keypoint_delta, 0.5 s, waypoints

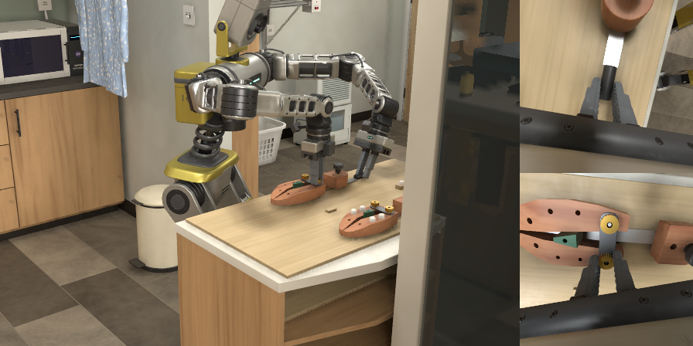R 163 650 1809, 0 100 0, 54 0 84, 20. L 314 687 1966, -32 91 -27, -64 0 77, 17. Base. Camera 712, 0 33 94, 100 -1 0

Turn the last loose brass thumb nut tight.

R500500500502500536498500464 L500500500504500496496500504 B500500500
